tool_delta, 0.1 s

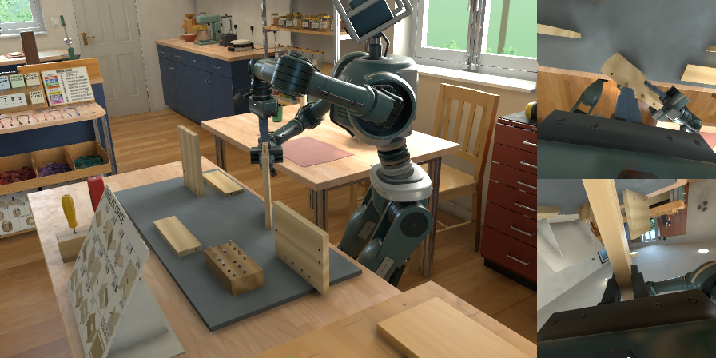R -35 548 1509, -1 1 -100, 100 0 -1, 18. L -35 436 1441, -1 100 0, -41 0 91, 0. Base. Camera 737, -2 37 93, 100 5 0

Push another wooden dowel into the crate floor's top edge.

R501500500500501500483 L501501506500500500500
